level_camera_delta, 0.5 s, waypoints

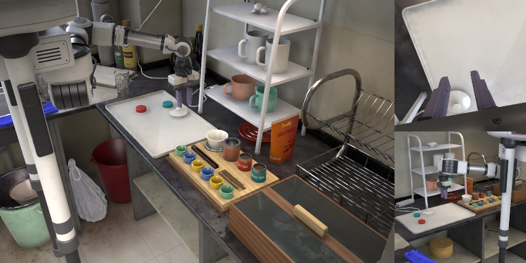R -56 668 1342, 0 100 0, -84 0 -54, 33. Base. Camera 784, 0 51 86, 100 1 0

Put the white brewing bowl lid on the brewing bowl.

R472528609500500500500 B500500500
